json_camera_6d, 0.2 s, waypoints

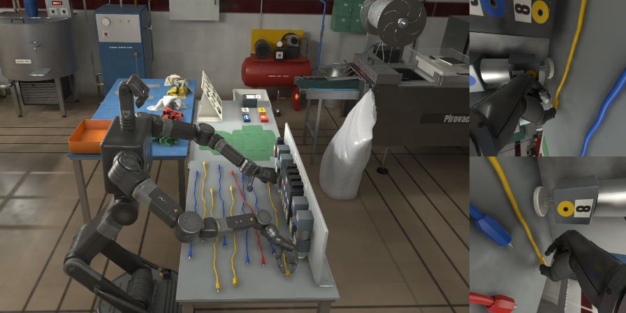R 210 447 1619, 1 96 -27, 100 0 5, 12, tips 15 28 124, 15 65 125, 6 44 75, -10 40 66, -22 39 60. L 184 137 2180, 9 31 95, -99 -9 12, 12, tips 15 -28 124, 15 -66 126, 6 -43 74, -10 -40 66, -21 -39 59. Base. Camera 1181, 3 -88 -48
{"right": {"position": [0.210, 0.447, 1.619], "rotation": [-0.051, 0.267, 0.962, 0.999, 0.002, 0.053], "gripper": 0.012, "thumb": [0.015, 0.028, 0.124], "index": [0.015, 0.065, 0.125], "middle": [0.006, 0.044, 0.075], "ring": [-0.010, 0.040, 0.066], "little": [-0.022, 0.039, 0.060]}, "left": {"position": [0.184, 0.137, 2.180], "rotation": [-0.121, 0.947, -0.296, -0.989, -0.088, 0.122], "gripper": 0.012, "thumb": [0.015, -0.028, 0.124], "index": [0.015, -0.066, 0.126], "middle": [0.006, -0.043, 0.074], "ring": [-0.010, -0.040, 0.066], "little": [-0.021, -0.039, 0.059]}, "base": [0.000, 0.000, 0.000]}

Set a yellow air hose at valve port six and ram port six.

{"right": {"position": [0.210, 0.453, 1.623], "rotation": [-0.051, 0.266, 0.963, 0.999, 0.001, 0.052], "gripper": 0.011, "thumb": [0.015, 0.028, 0.124], "index": [0.015, 0.066, 0.125], "middle": [0.006, 0.043, 0.075], "ring": [-0.010, 0.040, 0.066], "little": [-0.021, 0.039, 0.059]}, "left": {"position": [0.184, 0.146, 2.184], "rotation": [-0.135, 0.946, -0.295, -0.986, -0.099, 0.134], "gripper": 0.012, "thumb": [0.015, -0.027, 0.124], "index": [0.015, -0.066, 0.126], "middle": [0.006, -0.043, 0.074], "ring": [-0.010, -0.040, 0.066], "little": [-0.021, -0.039, 0.059]}, "base": [0.000, 0.000, 0.000]}
